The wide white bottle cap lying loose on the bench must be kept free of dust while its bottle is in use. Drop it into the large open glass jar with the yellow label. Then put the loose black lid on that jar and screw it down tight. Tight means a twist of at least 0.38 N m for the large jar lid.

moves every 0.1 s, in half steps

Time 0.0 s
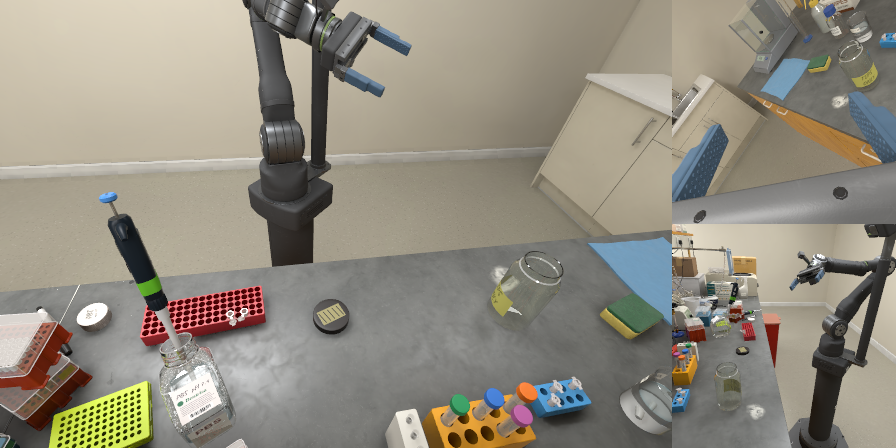C542 R530544408589528464455540421110

R500500500500500500467
R497504493502502501500
R492512484504504505500
R481526464507506510500
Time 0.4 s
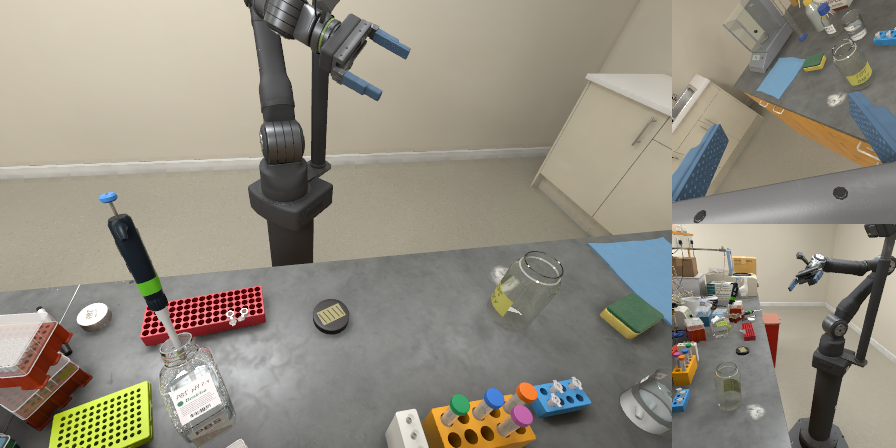C542 R528546406587531463452541422104

R470540446512512514500
R455552433516516519500
R442562426516520522500
R434566428516522522500
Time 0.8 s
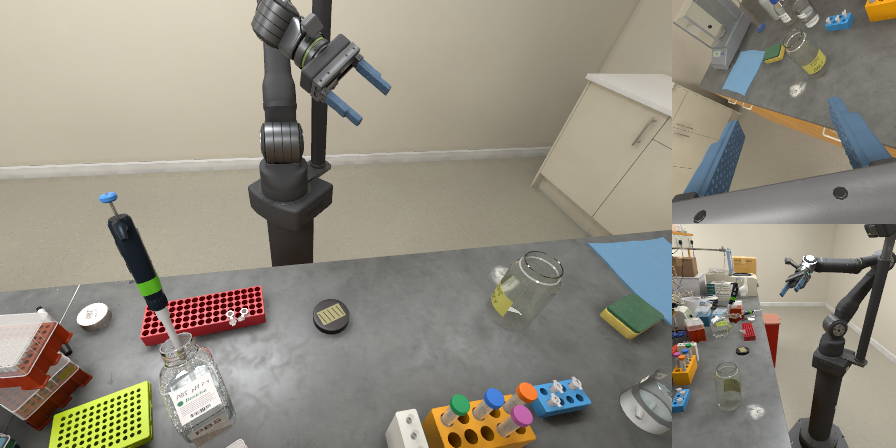C542 R520555394579545458440542432077

R430564433515522520500
R425564436513522519500
R418566439513524519500
R416562445510524520500
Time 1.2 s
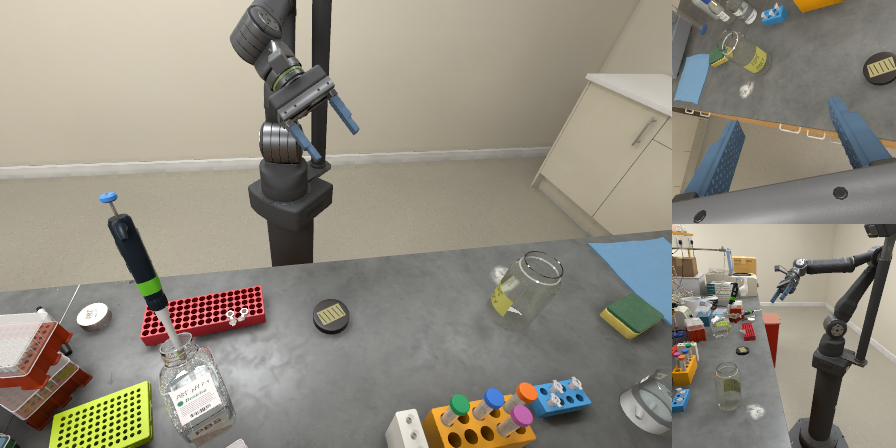C542 R502571379563561452423538449077

R414562445509524519500
R411562449507524517500
R412560452507524517500
R409558452506524516500
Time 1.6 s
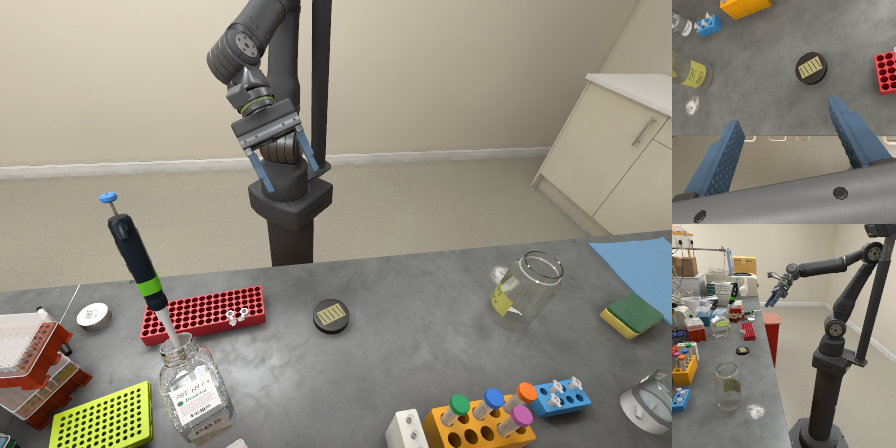C542 R483584368546571446412531465077

R409554455504522515500
R408552456504522515500
R404552456502524514500
R403550457502524514500
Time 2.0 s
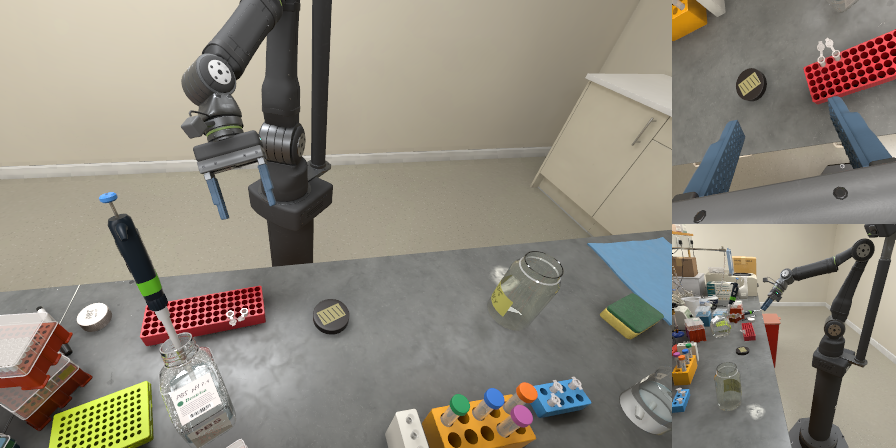C542 R463595359530576442405523480077

R401550459501522513500
R400548458500522514500
R400544461498522513500
R400540461499520512500
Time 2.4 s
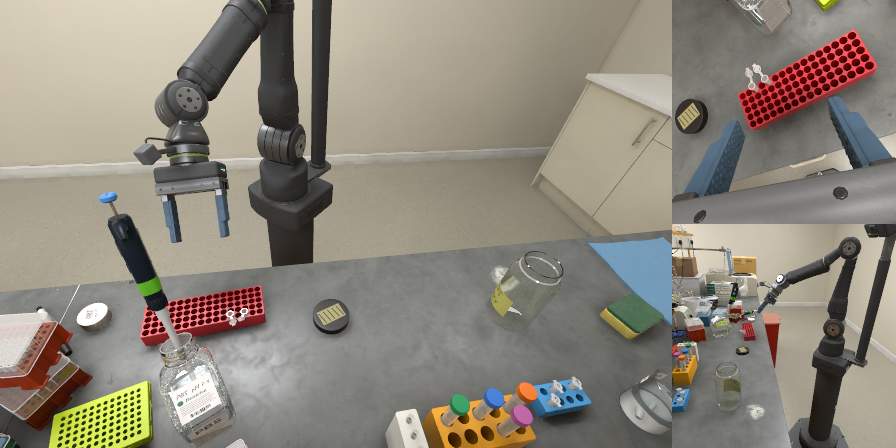C542 R442605351514578439401515496077

R399540462499520512500
R398540464496520512500
R395536464496520512500
R394536466496518512500
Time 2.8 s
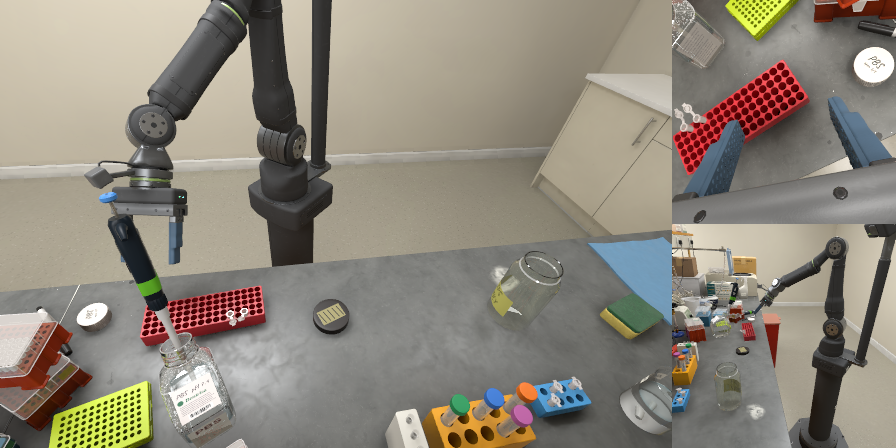C542 R420613343500578437401507509077

R394532466495518511500
R399530469494518508500
R405526474496516509500
R424520480497512508500
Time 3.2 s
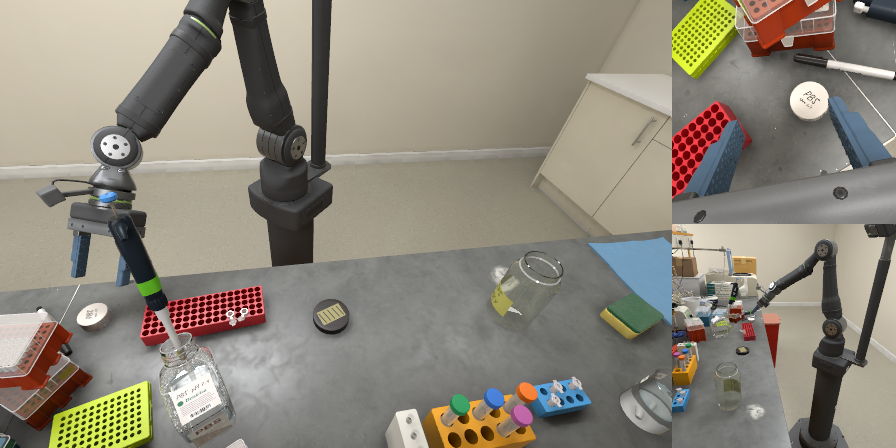C542 R399619338488576436402501520077

R450512487497508505500
R473506493
R492500497
hold
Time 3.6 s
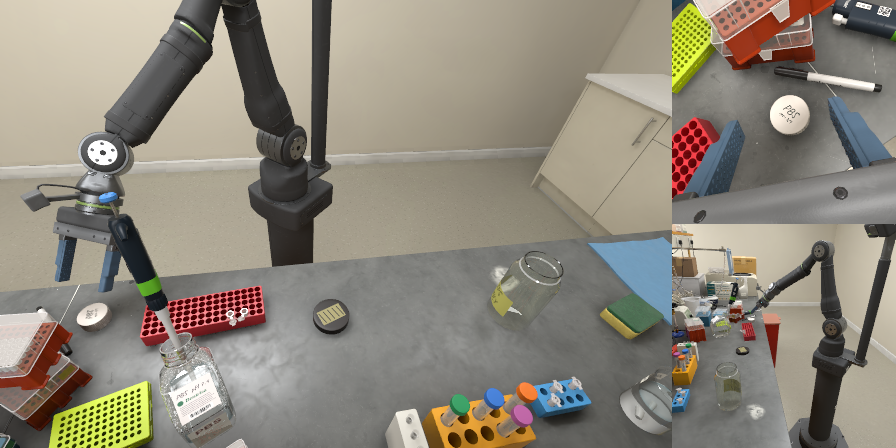C542 R394620337485575435403501522077

hold
R500502500
R500512497
R499524492
R499542484
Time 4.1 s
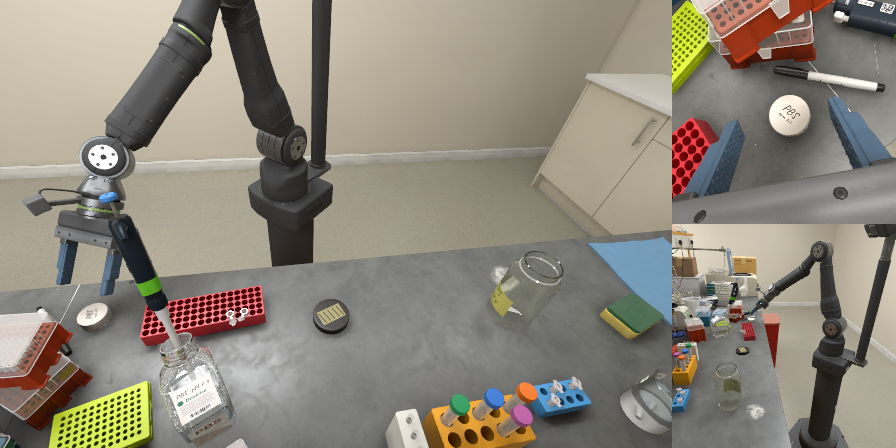C542 R394623336485575435403501522077

R497556480
R497560480
R498552482
R498538486
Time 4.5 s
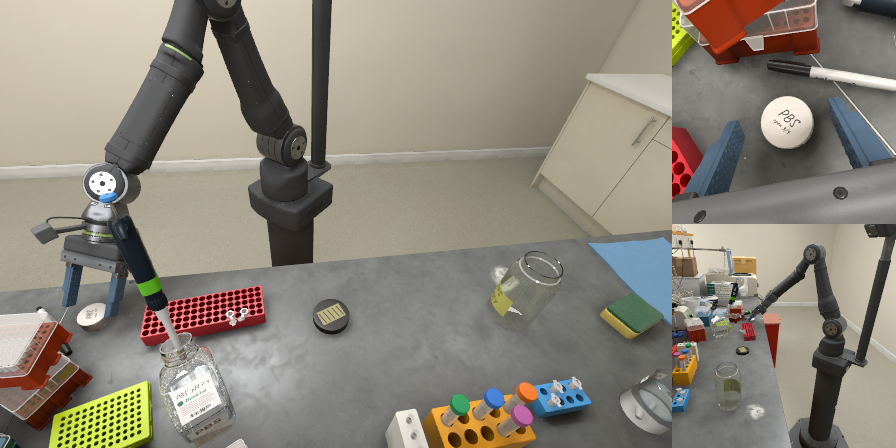C542 R394634332485575435403500523077

R497526490
R499512494
hold
hold
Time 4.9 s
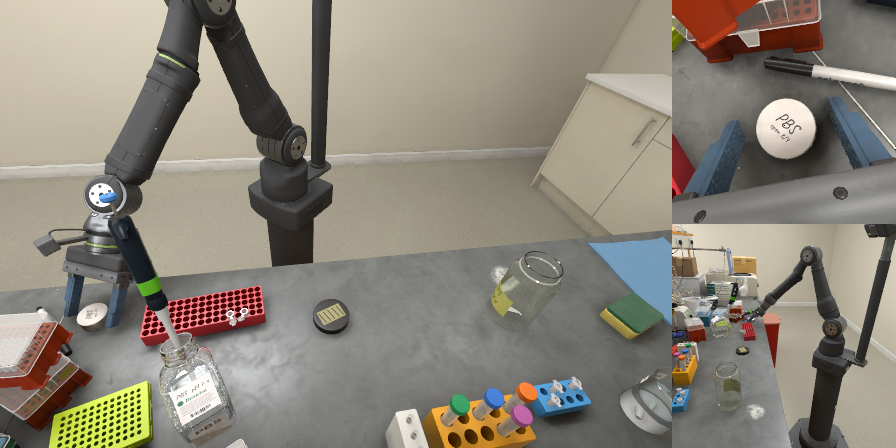C542 R393638330485575435403500522077

R499498502499500502460
R499500502499500502460
R500500500500502500460
R500500500500500500460
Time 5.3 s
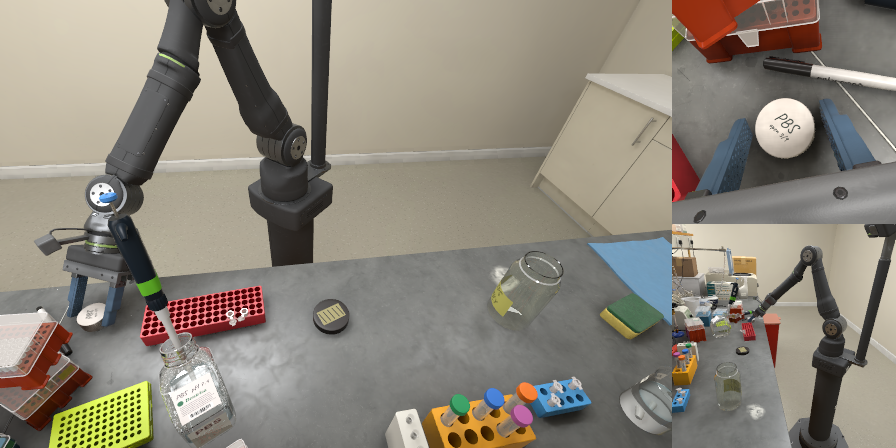C542 R393638330485574435403500523052

R500500500500500500460
R500500500500500500490
R501500498500500500490
R500500500500500500490
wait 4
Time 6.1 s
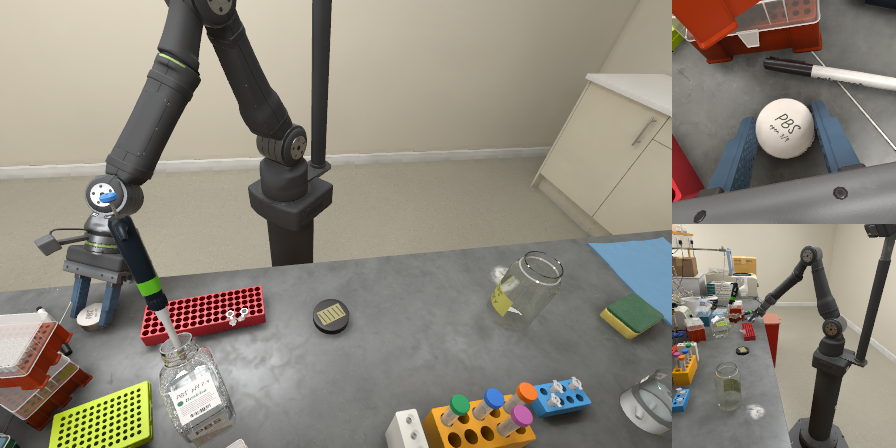C542 R393638330485574435403500523049

R500486503
R503470507
R509444511
R518424513503498500500
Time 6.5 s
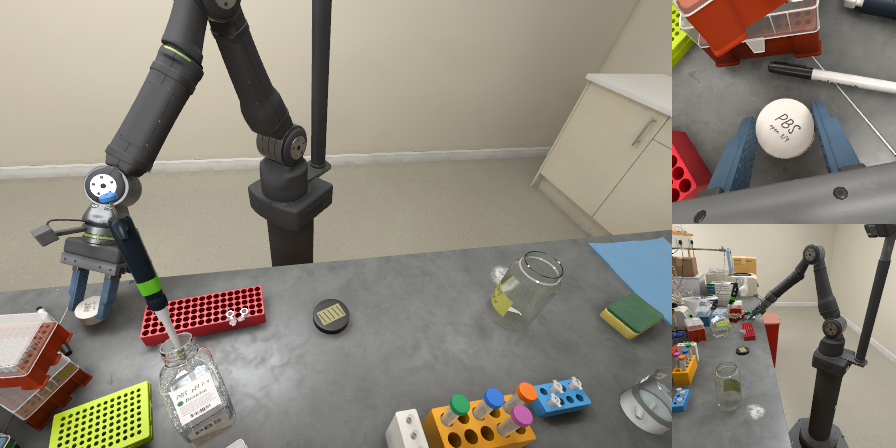C542 R394632332485574435403500523049

R540414516504492501500
R560418516504488501500
R579432513506486499500
R592440509507482500500
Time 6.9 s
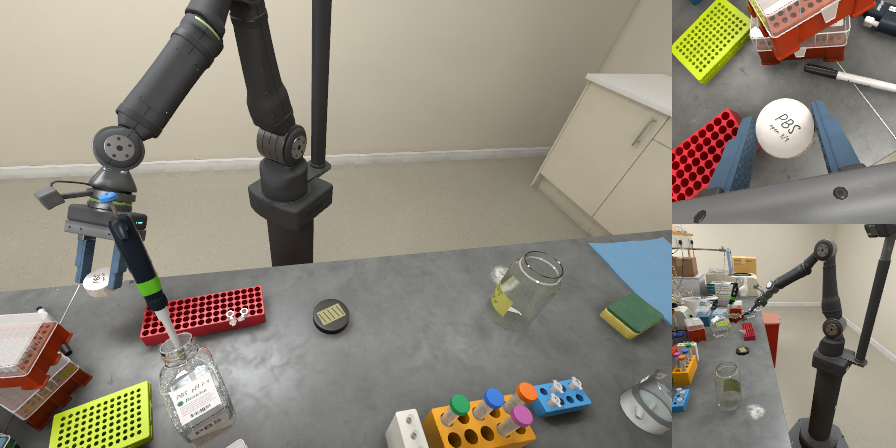C542 R406615335489576436401499516049

R603452507507480500500
R609460506507480500500
R611466506507478497500
R613470507507476497500
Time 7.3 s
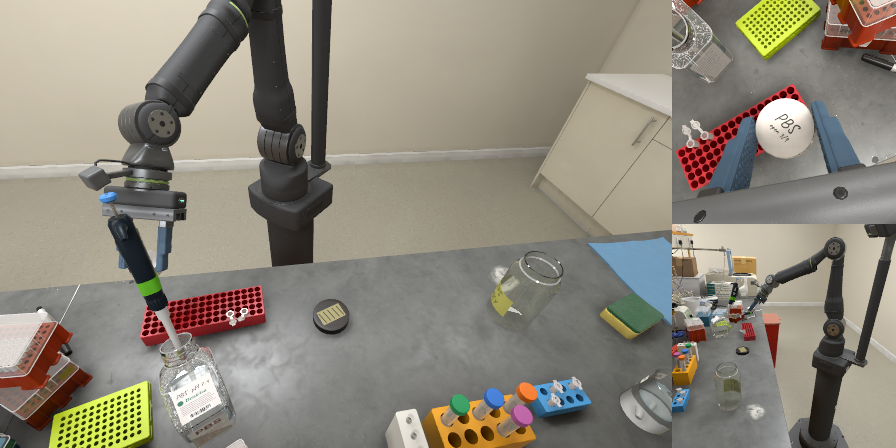C542 R428606336498579439400498501049

R617472508506476499500
R616474507506478499500
R616474507504476498500
R616476507502476497500
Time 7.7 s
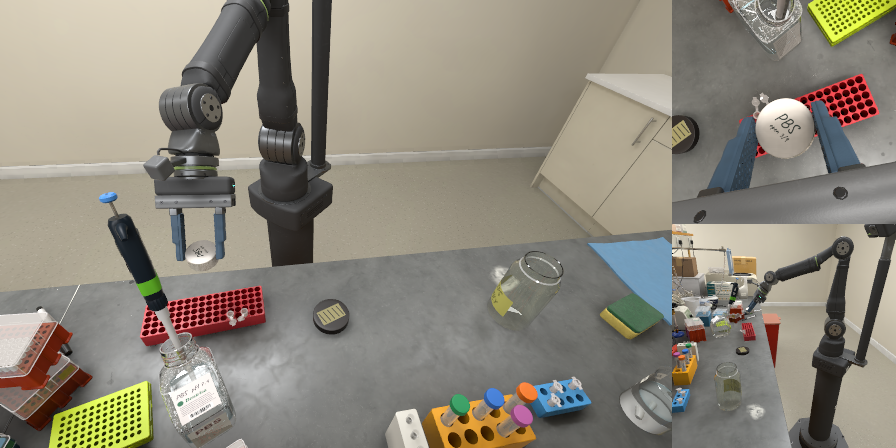C542 R450600338506582443401498487049

R617478508502476497500
R619480506502476497500
R617484508502476497500
R617486508502476497500
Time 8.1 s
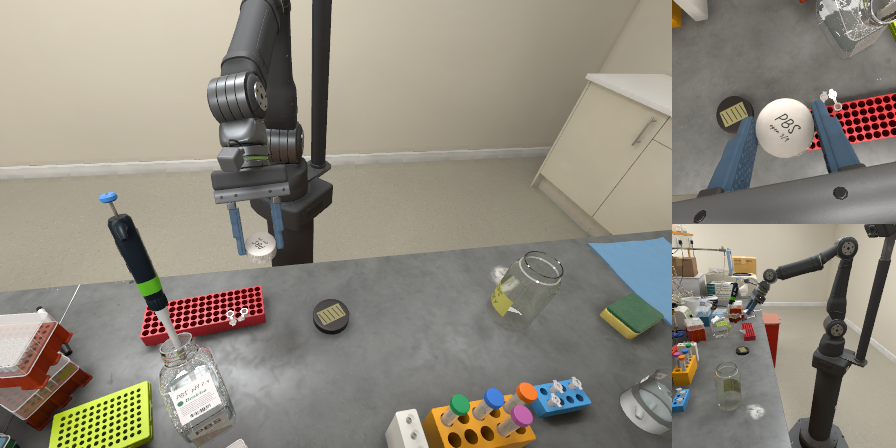C542 R477595339518583446405500468049

R620486507501474496500
R620488507501474496500
R622490509501474496500
R617490508499476494500
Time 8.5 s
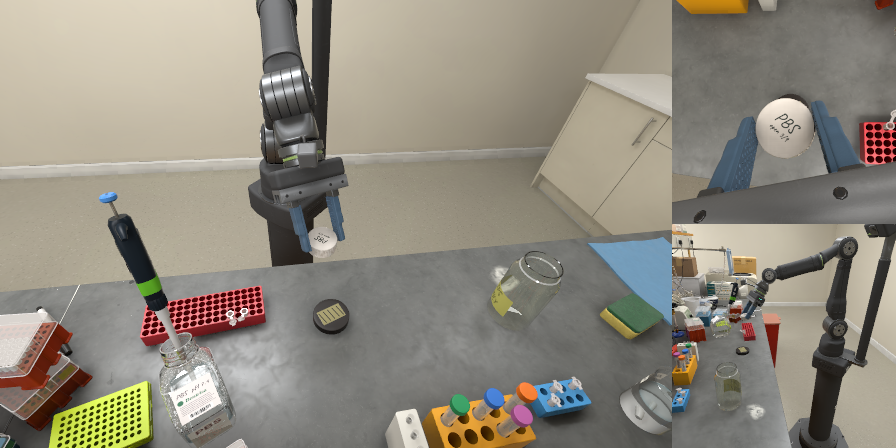C542 R503593341528583451412502452049

R619492509496476495500
R622494509496476495500
R622496509496476495500
R619496509497476493500
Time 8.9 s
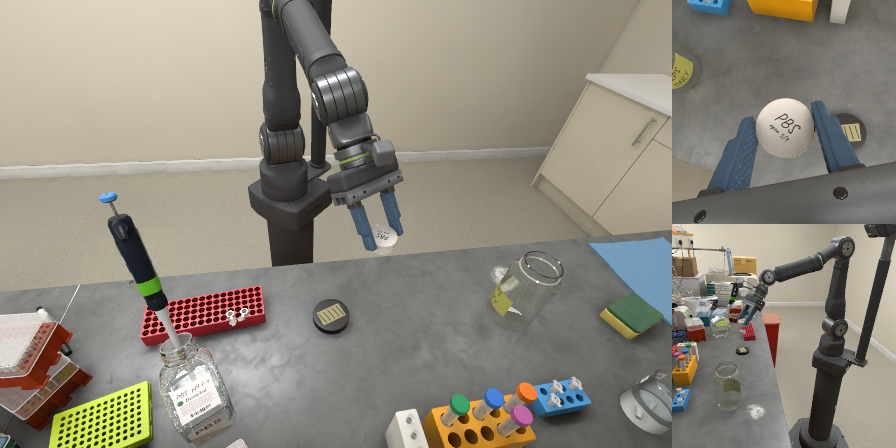C542 R528591343538581455422502438049

R619498509497476493500
R617498508495476494500
R619500509493476493500
R619502509493478493500
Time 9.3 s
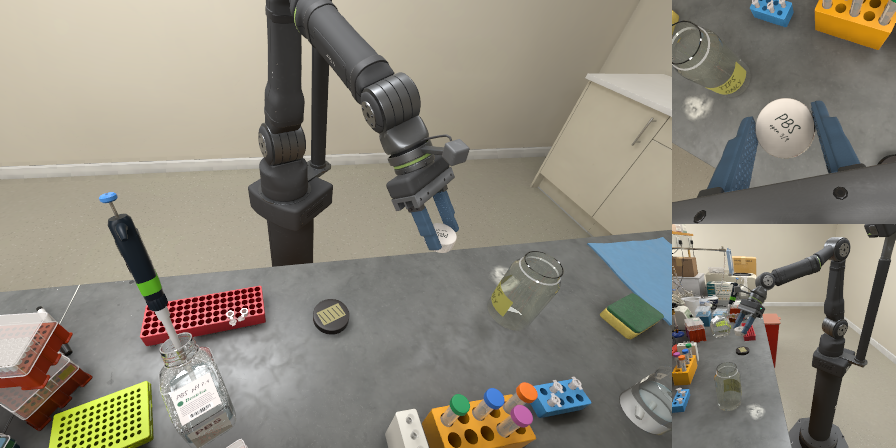C542 R553591345549578460434503425049

R619502509493478493500
R619502509493478493500
R612502509493478493500
R600504508493480493500
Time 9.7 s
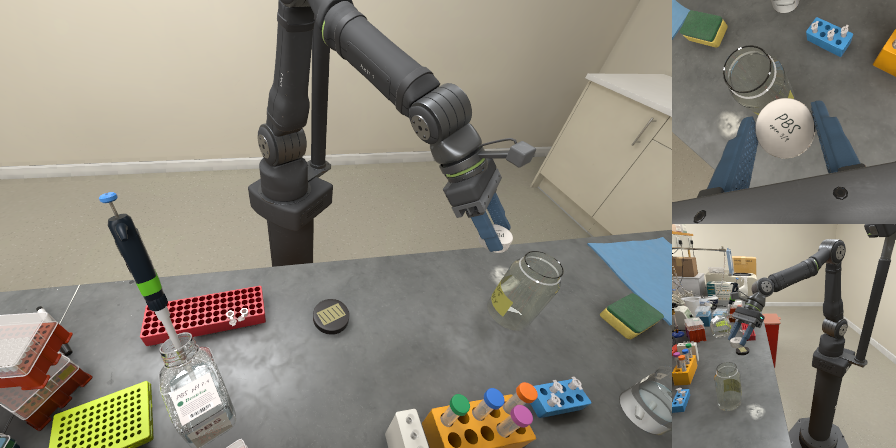C542 R577591347558574465447501415049

R573502505495486494500
R549502503495492497500
R522498501
R507502500
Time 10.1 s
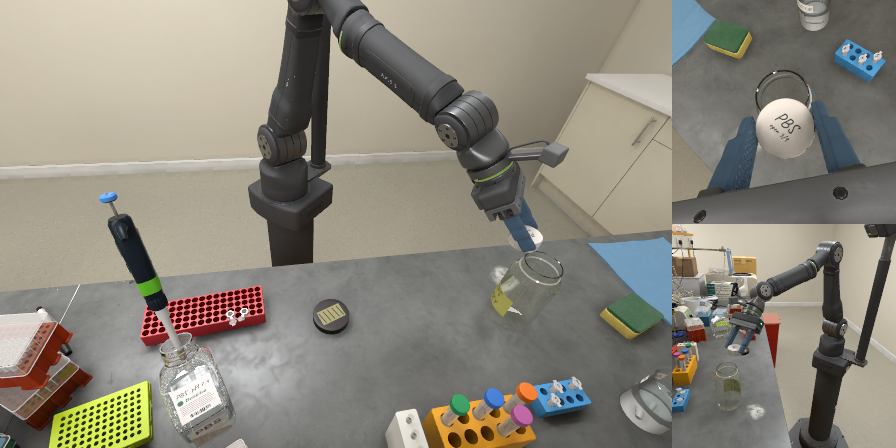C542 R588591348562571466452500412049

hold
hold
R509504494
R520508490
